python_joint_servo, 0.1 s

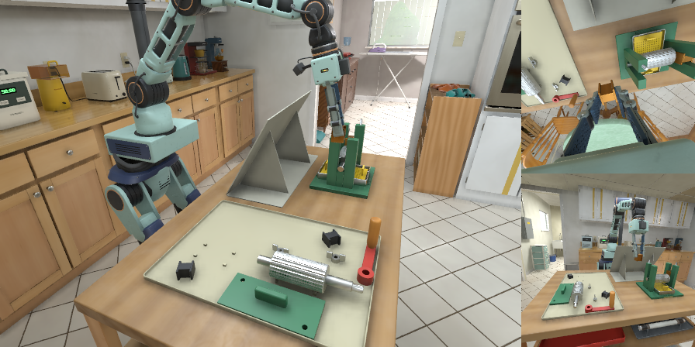R joints 6 37 7 67 -4 61 -3, 693 -18 241, 25 1 -97, -6 100 -1, 32. Torso joints 383. Base. Camera 824 -807 487, -38 81 -44, 91 41 -3
arm.servo_j([0.104, 0.650, 0.120, 1.171, -0.069, 1.068, -0.049])
arm.gripper.move(0.032)
torso.move(0.383)
base.move(0.000, 0.000, 0.000)

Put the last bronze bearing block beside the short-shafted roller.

arm.servo_j([-0.007, 0.652, 0.098, 1.130, -0.093, 1.108, 0.097])
arm.gripper.move(0.023)
